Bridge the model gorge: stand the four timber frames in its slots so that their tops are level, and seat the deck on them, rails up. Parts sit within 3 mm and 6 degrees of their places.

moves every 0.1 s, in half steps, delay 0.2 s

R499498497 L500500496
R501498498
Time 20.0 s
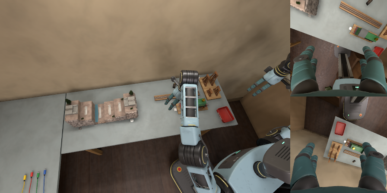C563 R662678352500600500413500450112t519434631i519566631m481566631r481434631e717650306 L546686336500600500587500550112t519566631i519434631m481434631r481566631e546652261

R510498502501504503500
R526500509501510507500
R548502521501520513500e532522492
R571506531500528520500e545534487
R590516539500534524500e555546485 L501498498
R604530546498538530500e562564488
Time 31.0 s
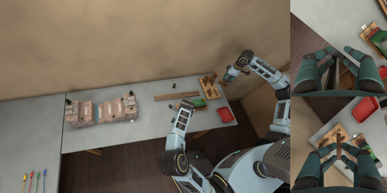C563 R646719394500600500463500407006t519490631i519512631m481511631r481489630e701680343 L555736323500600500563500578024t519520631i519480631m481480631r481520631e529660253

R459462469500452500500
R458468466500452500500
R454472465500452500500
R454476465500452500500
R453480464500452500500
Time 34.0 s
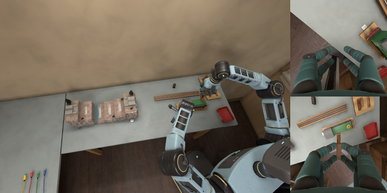C563 R596703359500600500598500483006t519490631i519512631m481511631r481489630e667671343 L554736323500600500563500578024t519520631i519480631m481480631r481520631e529660253

hold
hold
R504500500 L503498499
hold
hold
hold
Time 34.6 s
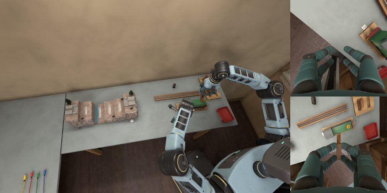C563 R596703359500600500598500483006t519490631i519512631m481511631r481489630e667671343 L554736323500600500563500578024t519520631i519480631m481480631r481520631e529660254

hold
B502501501
B506506504
L501500498 B513512508
B521519512
B528525516
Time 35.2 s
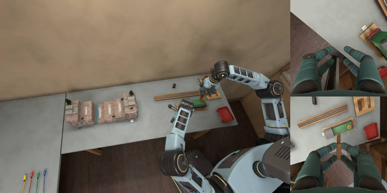C563 R593703359500600500599500484006t519490631i519512631m481511631r481489630e663671344 L552735323499600500562500578024t519520631i519480631m481480631r481520631e525661254

B534531519
B539536522
B544541525
B547544528
B550547530
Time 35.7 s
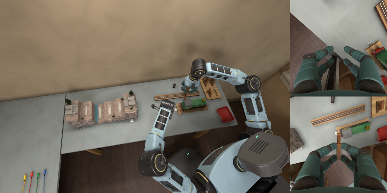C563 R560703363500600500600500491006t519490631i519512631m481511631r481489630e632671353 L522736324499600500557500582024t519520631i519480631m481480631r481520631e501661253

B552549531
B553550531
B553550531
B552549531
B551547530
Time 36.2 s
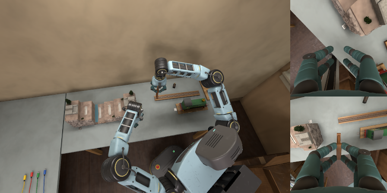C563 R506703364501600500600499503006t519490631i519512631m481511631r481489630e584671361 L472736320500600500546500589024t519520631i519480631m481480631r481520631e465660247

B548544528
B544540525
B538536522
B533531519
B527525516
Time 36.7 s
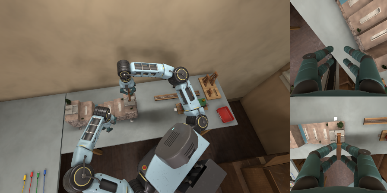C563 R467704360501600500599499511006t519490631i519512631m481511631r481489630e541671365 L438736314500600500538500592024t519520631i519480631m481480631r481520631e433660240

B521519513
B514513508
B507506504
hold
R509498500
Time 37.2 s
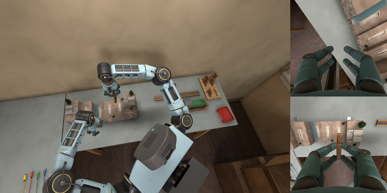C563 R450703357501600500599499515006t519490631i519512631m481511631r481489630e523671365 L422736310500600500535500594024t519520631i519480631m481480631r481520631e421660235

hold
hold
hold
hold
hold
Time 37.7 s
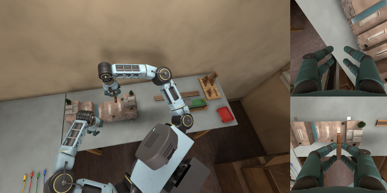C563 R451703357501600500599499515006t519490631i519512631m481511631r481489630e523671365 L423736310500600500535500594024t519520631i519480631m481480631r481520631e421660236

hold
hold
hold
hold
R503530499
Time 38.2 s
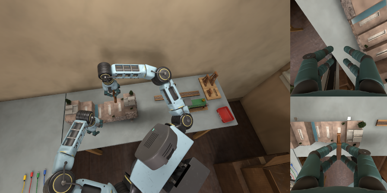C563 R451703357500600500599500515006t519490631i519512631m481511631r481489630e523671365 L423736310500600500535500594024t519520631i519480631m481480631r481520631e421660236

R504562500500498500500
R508602501
R508624501500496500500
R508632501500496500500
R506626501
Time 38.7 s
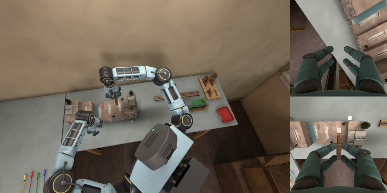C563 R451717357501600500599499516006t519490631i519512631m481511631r481489630e525677369 L423736310500600500535500594024t519520631i519480631m481480631r481520631e421660236

R507602499500498500500
R505576498
R503544497
Rt500514494i500474486m500475485
hold
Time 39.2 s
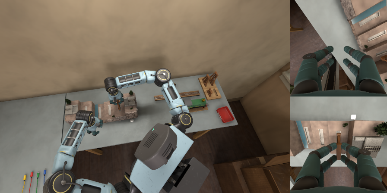C563 R452738358501600500598499518006t519490631i519512631m481511631r481489630e527686372 L423736310500600500535500594024t519520631i519480631m481480631r481520631e421660236

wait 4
R501498498
hold
hold
R501506498501500503500
R501514498500500504500
R503522499
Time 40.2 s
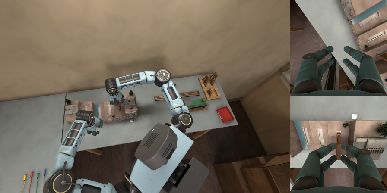C563 R452738358501600500598499518006t519490631i519512631m481511630r481489631e527686372 L423736310500600500535500594024t519520631i519480631m481480631r481520631e421660236

R503524499
R503522499
R501520498
hold
hold
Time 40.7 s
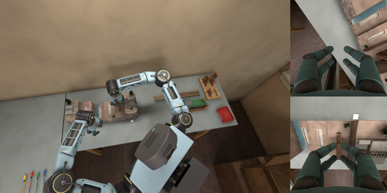C563 R452743358499600500598501518006t519490631i519512631m481511630r481489631e528688373 L423736310500600500535500594024t519520631i519480631m481480631r481520631e421660236

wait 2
R503502499
R503504499
hold
R501506498
hold
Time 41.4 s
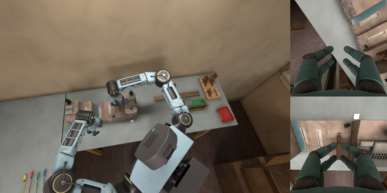C563 R452744358499600500598501518006t519490631i519512631m481511630r481489631e528689373 L423736310500600500535500594024t519520631i519480631m481480631r481520631e421660236

hold
R503508499
hold
hold
R500500500500500500500
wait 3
R503500499
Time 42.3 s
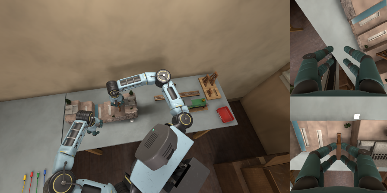C563 R452744358499600500598501518006t519490631i519512631m481511630r481489631e528689373 L423736310500600500535500594024t519520631i519480631m481480631r481520631e421661236

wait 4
Rt500515493i500475486m500476487r500524487
hold
hold
hold
Rt500513494i500479489m500479489r500520489
R503502499t500505498i500491496m500491496r500509496
R503506499t500499500i500501500m500501500r500499500
Rt500497500i500503500m500503500r500497500
Rt500495500i500504500m500504500r500496500
Rt500491500i500508500m500508500r500492500
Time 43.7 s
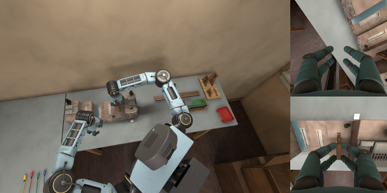C563 R452744358499600500598501518010t519488631i519514631m481513631r481487631e528689373 L423736310500600500535500594024t519520631i519480631m481480631r481520631e421660236

Rt500493500
Rt500496500i500504500m500504500r500496500
hold
R501478498
R501454498500502500500
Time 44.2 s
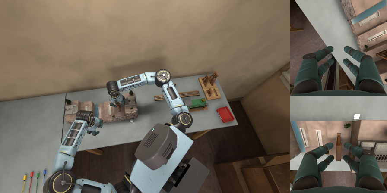C563 R452745358499600500598501518025t519480631i519521631m481520631r481480631e528689373 L423736310500600500535500594024t519520631i519480631m481480631r481520631e421660236

R501436498500514500500
R503432499500530500500
R504438500500542500500
R505442502500548500500
R507446503500550500500
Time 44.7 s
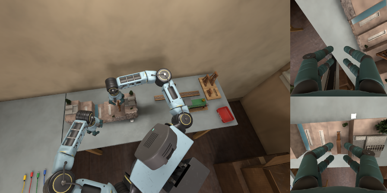C563 R452733358499600500600501501025t519480631i519521631m481520631r481480631e528685372 L423736310500600500535500594024t519520631i519480631m481480631r481520631e421660236

R508446506500550500500
R511448509500550500500
R514450513501550498500
R517452516501550498500
R522456519501550498500 L503498499
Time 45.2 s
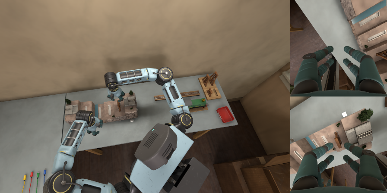C563 R454723360499600501595501469025t519480631i519521631m481520631r481480631e529680371 L423736310500600500535500594024t519520631i519480631m481480631r481520631e421660236

R525460522500550500500 L517492512
R530464526500550500500 L535484531
R530468531500550500500 L557474554
R534474532500550500500 L574466570
R537482536500550500500e529490504 L585462581
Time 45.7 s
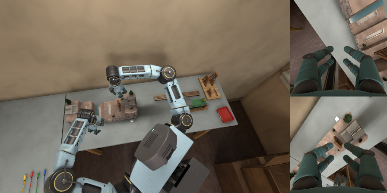C563 R459714365500600501576501435025t519480631i519521631m481520631r481480631e533677372 L429733315499600500535500594024t519520631i519480631m481480631r481520631e423660240

R537486536500550500500 L589460585
R539490537500550500500 L591460586e559498585
R537494536500550500500 L590458583e565502585
R537500536500550500500 L585462579e566506579
R537504536500550500500 L580464572e564514572
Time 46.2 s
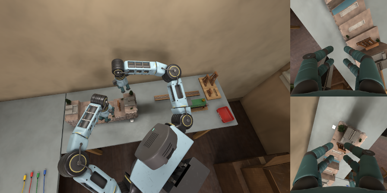C563 R466712373500600501551501414025t519480631i519521631m481520631r481480631e540675373 L445726332499600499535501594024t519520631i519480631m481480631r481520631e434659257

R537506536500550500500 L564472559e555516559
R537508536501550498500 L549478543
R536508533501550498500 L528486525
R536510533500550500500
R534512532500550500500
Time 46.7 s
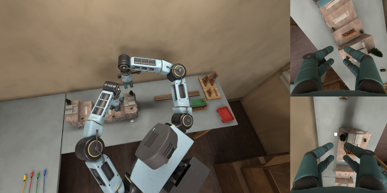C563 R474714382500600501513501401025t519480631i519521631m481520631r481480631e547677374 L458720344499600499535501594024t519520631i519480631m481480631r481520631e445661268

R536516533500550500500
R534518532500550500500
R534522532500550500500
R530526531500550500500
R529530528500550500500
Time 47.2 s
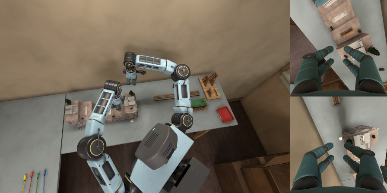C563 R481718389500600500477500403025t519480631i519521631m481520631r481480631e554679375 L458720345500600500535500594024t519520631i519480631m481480631r481520631e445661269

R525536522500550500500
R521540518500548500500
R515544511500548500500
R510544507500546500500e508506501
R505532502500534500500e506504501
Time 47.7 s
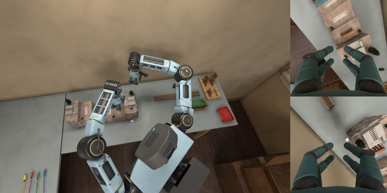C563 R486726394500600500445500417025t519480631i519521631m481520631r481480631e559683376 L458720345499600500535500594024t519520631i519480631m481480631r481520631e445661269

R503516499
hold
hold
hold
hold
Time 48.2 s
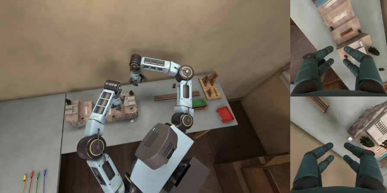C563 R486729394500600500435500424025t519480631i519521631m481520631r481480631e560684376 L458720345500600500535500594024t519520631i519480631m481480631r481520631e445661269

hold
R500498496 L500498496
R498498495
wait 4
B499497495
B498491485
B496482472
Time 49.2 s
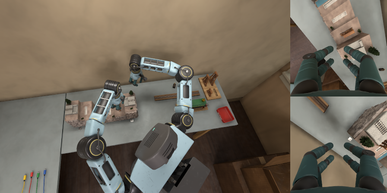C563 R487729395500600500435500424025t519480631i519521631m481520631r481480631e561684376 L459720345500600500536500593024t519520631i519480631m481480631r481520631e445661269

R508500501500500500500 L506500501500500500500 B494474459
B492466447
B490461437
L505498498 B489456430
B488453424
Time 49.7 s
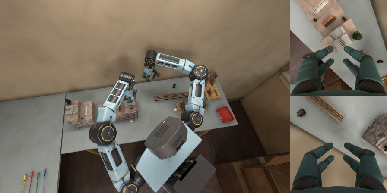C563 R521730407500600500424500435025t519480631i519521631m481520631r481480631e591684377 L485720362500600500549500587024t519520631i519480631m481480631r481520631e460661290

B487451421
B486450419
B486451421
B487453424
B488456430
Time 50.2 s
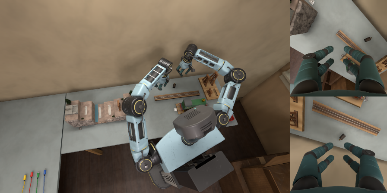C563 R593730416500600500408500461025t519480631i519521631m481520631r481480631e646684367 L546720384500600500573500568024t519520631i519480631m481480631r481520631e495661319

B490461437
B492467447
R495498498 B494474458
B496482471
B498490484
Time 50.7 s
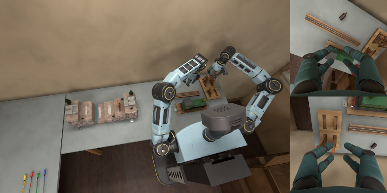C563 R639730409500600500402500480025t519480631i519521631m481520631r481480631e683683350 L586720387500600500585500552024t519520631i519480631m481480631r481520631e526661335

hold
hold
hold
hold
hold
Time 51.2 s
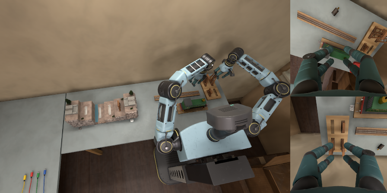C563 R641729408500600500402500481025t519480631i519521631m481520631r481480631e688683348 L588720387500600500586500551024t519520631i519480631m481480631r481520631e530661336

hold
hold
hold
R505500518 L496528498
R515504540 L499558497
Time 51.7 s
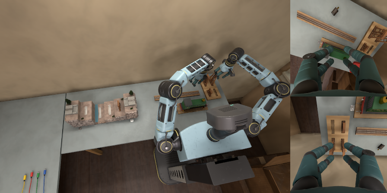C563 R642730408500600500402500481025t519480631i519521631m481520631r481480631e688684348 L589720387500600500586500551024t519520631i519480631m481480631r481520631e531661336

R525508568500502500500 L499590497
R529514583 L498602499
R526524575503504499500 L498592499
R521534557 L499570497
R512538532 L498540495
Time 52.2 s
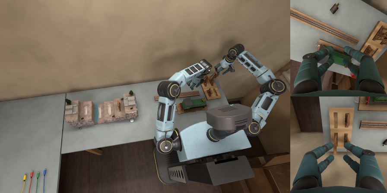C563 R647732421499600499402499482025t519480631i519521631m481520631r481480631e682684353 L589736387500600500586500551024t519520631i519480631m481480631r481520631e530666340

R506536511
R500524500
hold
hold
hold
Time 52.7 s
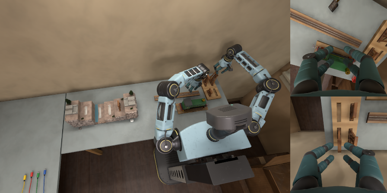C563 R648738425500600500401500483025t519480631i519521631m481520631r481480631e680686355 L589741387500600500586500551024t519520631i519480631m481480631r481520631e530668341

hold
R496510498
R494522499498498499500
R494536499
R495540498
R497536497
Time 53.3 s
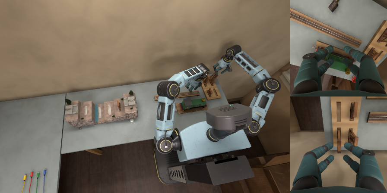C563 R648742425500600500402500483025t519480631i519521631m481520631r481480631e680688356 L589741387500600500586500551024t519520631i519480631m481480631r481520631e530668341

R499526497
R499514497
hold
hold
hold
